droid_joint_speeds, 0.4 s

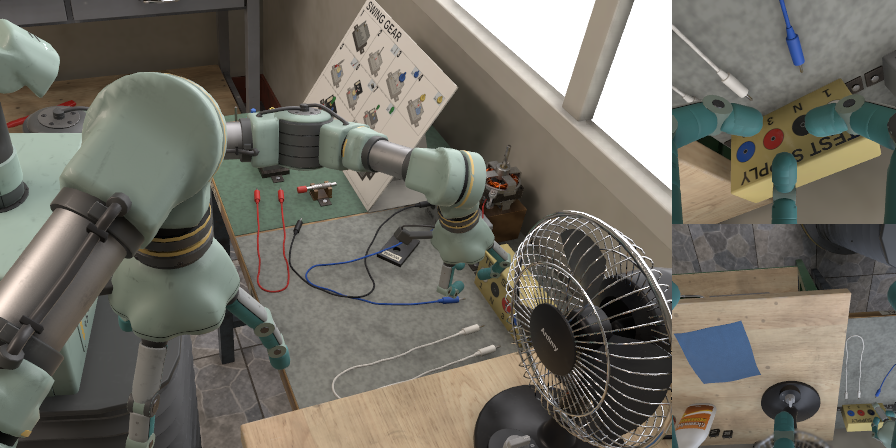R joints 168 54 -116 109 -97 149 106, 258 -302 396, -1 0 -100, 34 94 0, 142, tips 0 -82 147, 71 41 147, -71 41 147. L joints 85 13 -71 66 102 -121 15, 669 103 89, 29 11 -95, -27 96 3, 32, tips 0 24 133, 21 -12 133, -21 -12 133. Torso joints 302. Camera 314 -678 881, 13 75 -65, 99 -11 7

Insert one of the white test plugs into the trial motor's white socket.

[0.00, 0.00, 0.01, 0.00, 0.00, 0.00, 0.01, 0.00, 0.000, 0.000, 0.000, 0.000, 0.000, 0.000, 0.000, 0.000, 0.000, -0.09, -0.30, 0.09, -0.65, -0.04, 0.19, -0.32, 0.77, 0.000, 0.000, 0.000, 0.000, 0.000, 0.000, 0.000, 0.000, 0.000, 0.000]
